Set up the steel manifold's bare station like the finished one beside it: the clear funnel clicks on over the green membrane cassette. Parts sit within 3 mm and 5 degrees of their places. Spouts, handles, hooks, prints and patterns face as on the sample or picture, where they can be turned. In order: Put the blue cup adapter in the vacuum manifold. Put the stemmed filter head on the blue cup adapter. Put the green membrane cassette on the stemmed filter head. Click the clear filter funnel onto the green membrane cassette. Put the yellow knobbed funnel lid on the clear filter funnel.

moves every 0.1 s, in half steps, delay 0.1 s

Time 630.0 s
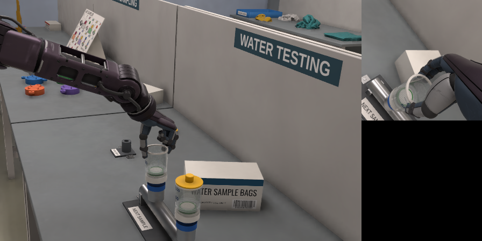C520 R496608487500600499579501562046t512508604i520566605m505567605r491536547l481535542e418543456

Re496540490
Re498540492
Re496540492
Rt502533493i498484498m500484496e498540494
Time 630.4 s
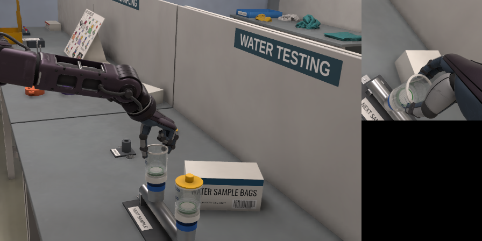C520 R496608487500600499578501562046t512508604i520566605m505567605r491536547l481535542e416551454

Rt501516499i499493500m500493499
Rt500499500i500501500m500501500
R498500502t500497500i500502500m500502500
Rt500496500i500504500m500504500
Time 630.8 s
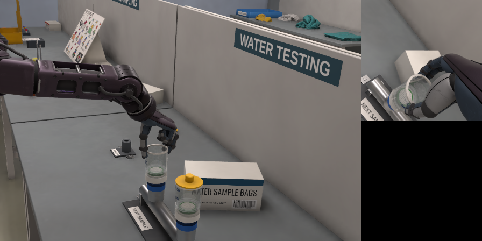C520 R496608487500600499578501562049t512506604i520568605m505569605r491536547l481535542e416556453

R500490502t500489499i500512500m500512500r500499502l500500501
R500474504t500492500i500510500r500498505l501498504e502506500
R508454522t501497500m500505500r500500504l501499503
R518438548i500501500r500500503l501499505
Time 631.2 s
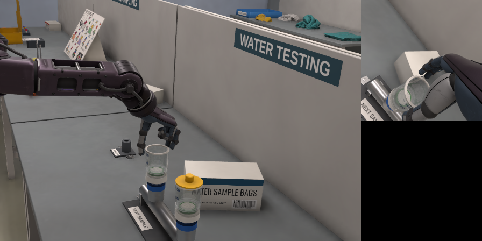C520 R496606487499600499579501562068t512498604i520578605m505579605r491534549l481534544e416556453

R531448582t500502500
R545472612t500501500r500500502l500499503
R551494628t500501500
R551506630r500500502l500500501
